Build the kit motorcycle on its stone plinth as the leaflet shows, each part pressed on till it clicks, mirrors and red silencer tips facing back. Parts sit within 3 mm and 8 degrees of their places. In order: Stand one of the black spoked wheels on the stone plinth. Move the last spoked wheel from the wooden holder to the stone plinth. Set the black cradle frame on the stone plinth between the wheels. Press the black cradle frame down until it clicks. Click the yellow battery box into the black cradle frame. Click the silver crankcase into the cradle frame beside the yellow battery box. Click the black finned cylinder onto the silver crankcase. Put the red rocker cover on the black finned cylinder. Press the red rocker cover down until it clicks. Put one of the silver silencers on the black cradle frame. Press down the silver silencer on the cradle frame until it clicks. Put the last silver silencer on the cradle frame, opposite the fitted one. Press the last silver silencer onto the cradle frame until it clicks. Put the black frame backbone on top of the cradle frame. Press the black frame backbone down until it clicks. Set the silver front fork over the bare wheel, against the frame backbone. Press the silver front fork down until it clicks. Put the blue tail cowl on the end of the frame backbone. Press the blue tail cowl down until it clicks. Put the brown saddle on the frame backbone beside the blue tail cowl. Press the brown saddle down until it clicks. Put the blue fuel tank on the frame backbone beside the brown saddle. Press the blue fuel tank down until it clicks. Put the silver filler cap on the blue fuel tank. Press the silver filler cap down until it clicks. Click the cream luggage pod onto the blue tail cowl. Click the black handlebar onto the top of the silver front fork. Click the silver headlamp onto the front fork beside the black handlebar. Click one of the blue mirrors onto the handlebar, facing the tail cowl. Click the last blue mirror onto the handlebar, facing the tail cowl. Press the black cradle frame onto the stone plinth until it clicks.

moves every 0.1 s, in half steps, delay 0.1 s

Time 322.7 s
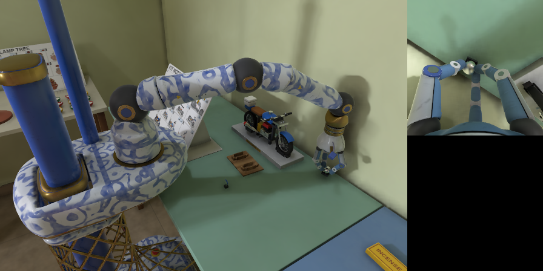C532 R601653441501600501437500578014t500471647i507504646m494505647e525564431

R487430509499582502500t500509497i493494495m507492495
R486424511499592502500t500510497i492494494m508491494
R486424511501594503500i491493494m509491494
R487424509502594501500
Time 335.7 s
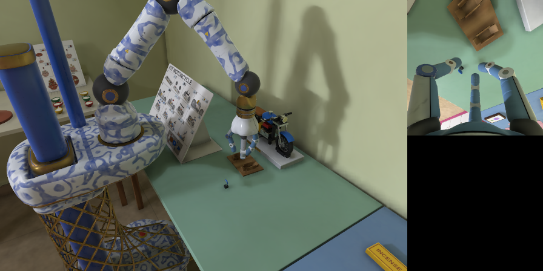C532 R523639437500600501569500428029t500463646i513508647m487508646e474516459

R435554449500548500500
R453544464500536500500
R472530480500520500500
R486518491500508500500
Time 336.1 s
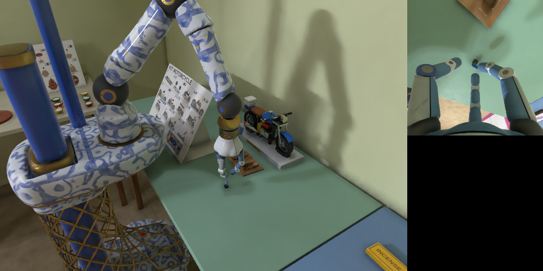C532 R513648429501600501548501412029t500463646i513508647m487508646e477518455

R496508498
R500502500
hold
hold
R500508500
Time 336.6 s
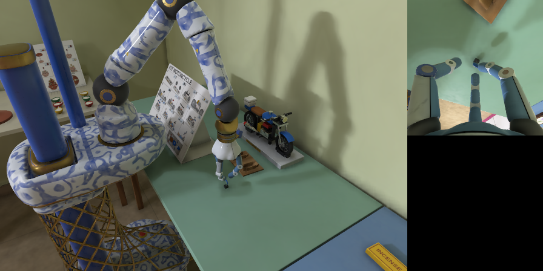C532 R512650428501600501546501411029t500463646i513508647m487508646e478519453

R500518500499500502500
R500532500497502501500
R500538500
R498530499
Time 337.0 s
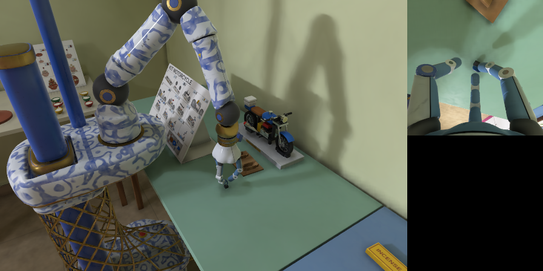C532 R512655428500600500545500411029t500463646i513508647m487508646e480521453

R501518498
hold
hold
hold
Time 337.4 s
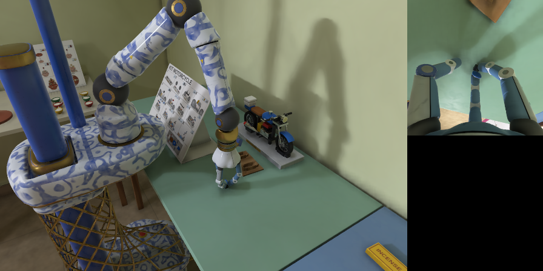C532 R513658428500600500545500411029t500463646i513508647m487508646e483524452

Rt500506500i497498500m503498500
R500500500
Rt500506500i497498500
Rt500505500i496498499m503498500
Ri495498499m504498499
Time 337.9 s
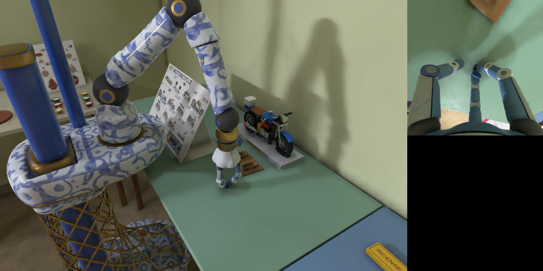C532 R513658428500600500545500411021t500469646i510506647m490506647e483524452

Ri495498498m504497499
Ri495498498
Ri494498497m505498498
Rm506499498
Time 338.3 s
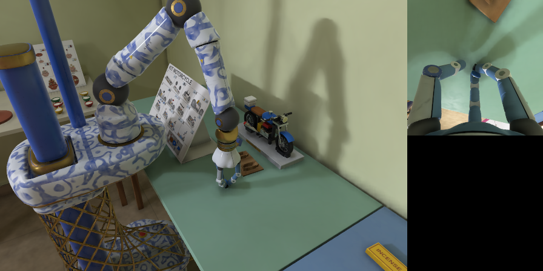C532 R513658428500600500545500411015t500472646i507504646m491504647e483524452

Ri494499498m507499498
Rm508500497
Ri494500498m509500496
hold
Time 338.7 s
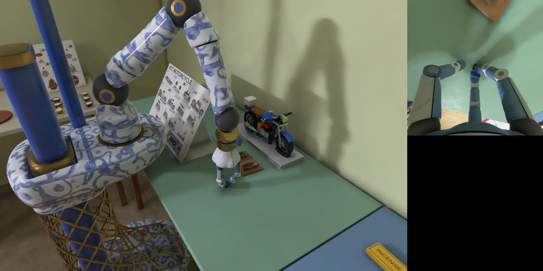C532 R512658428500600500545500411014t500472646i507503646m492504647e483524452

R505494503500504500500
R513484506500510500500
R528470516502522501500
R547456527502536501500
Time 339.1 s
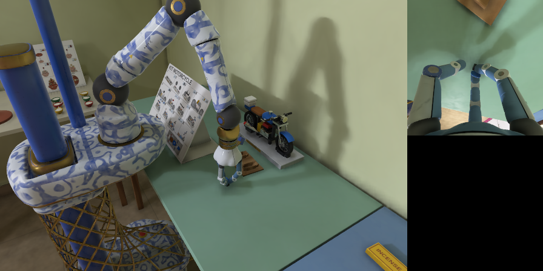C532 R515655429500600501538501408014t500472646i507504646m493505647e482523455

R567444541502552501500
R580436551502566501500
R585432558502574501500
R585430564502576501500
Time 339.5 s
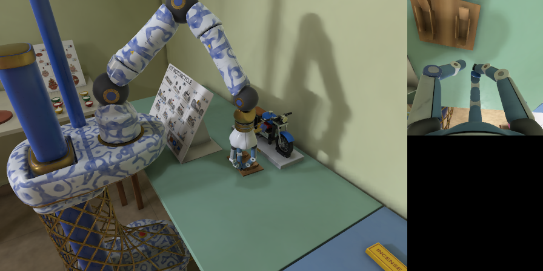C532 R531642439500600502495502400014t500472646i507504646m493505646e481524469

R581430572501578503500
R577428576501578503500
R570428582501578503500
R564428584502576501500
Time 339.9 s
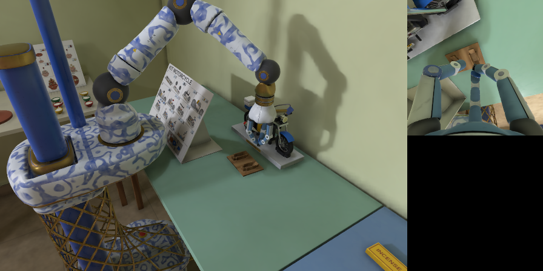C532 R546627455499600503442502418014t500472646i507504646m493505646e480528481

R557434585502574501500
R550442581501568503500
R539458567501556503500
R527474550502540501500
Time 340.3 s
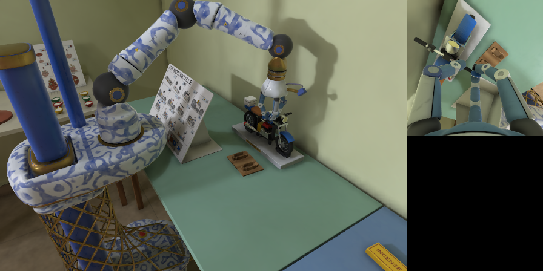C532 R556615470499600504413501450014t500472646i507504646m493505646e480531486

R515492529502524501500
R507502514e505514509
hold
hold
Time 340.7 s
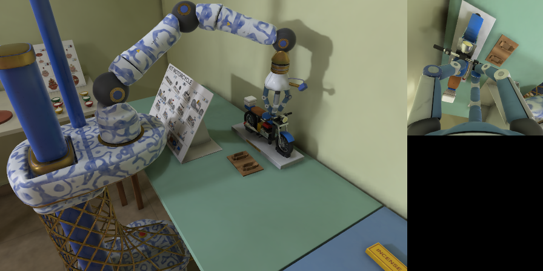C532 R559614476499600504407501464014t500472646i507504646m493505646e481535489

hold
R501506498504504497500
R501510498504504495500
R498510499
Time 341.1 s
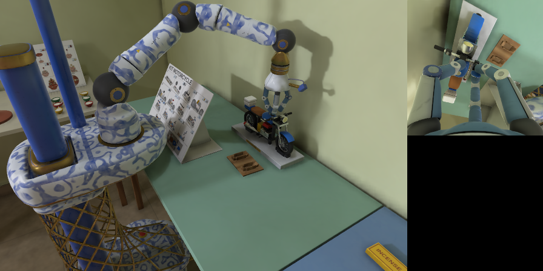C532 R559615476500600506406502465014t500472646i507504646m493505646e481535489

R499506502
R500506500
R500506500
R500508500
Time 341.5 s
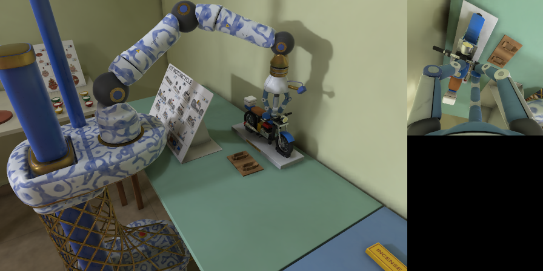C532 R559616476501600507406503465014t500472646i507504646m493505646e481535489

R500508500
hold
Rm506499497
hold
Ri496500498
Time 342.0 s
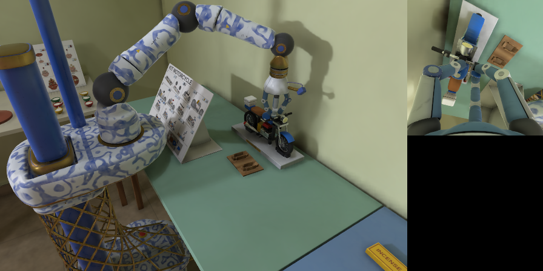C532 R559617476501600507406503465014t500472646i507504646m493505646e481535490

hold
R501508498
R502514496
R504518497
R504520500
R504522502
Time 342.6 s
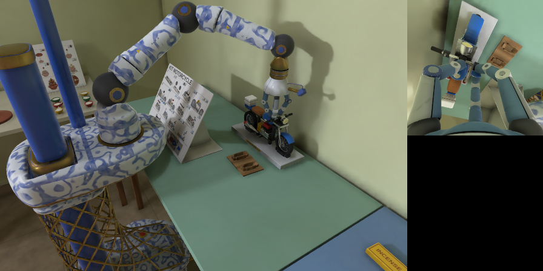C532 R559618475501600507406503465014t500472646i508504645m493505646e482536489

R503526504
R503526504m504499499
hold
Ri497500499
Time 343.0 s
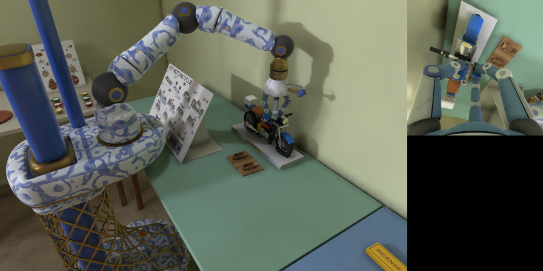C532 R559618475501600507406503465014t500472646i508504645m493505645e482536489

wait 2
R504518506
R502510505
R502502505
R500498504
R501498503
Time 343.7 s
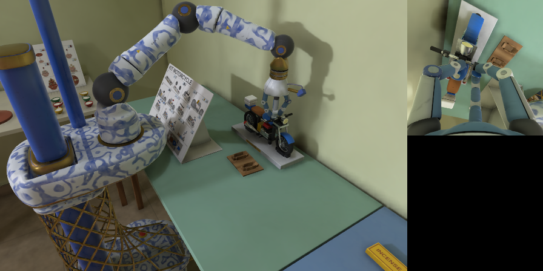C532 R559618475501600506406503465014t500472646i509504645m494505645e482535489

Rm502499499
hold
Rm503499499
hold
R500498500
R500496500
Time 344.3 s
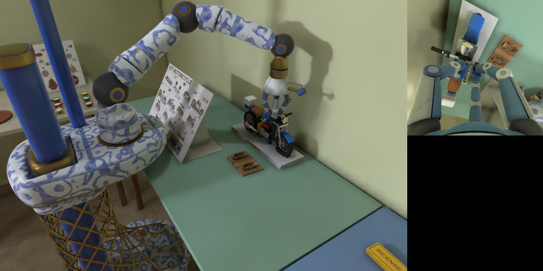C532 R559617476501600507406503465015t500472646i509504645m494505646e481535489

R500494500
R501494498
R501494498i497500499
Ri498500499
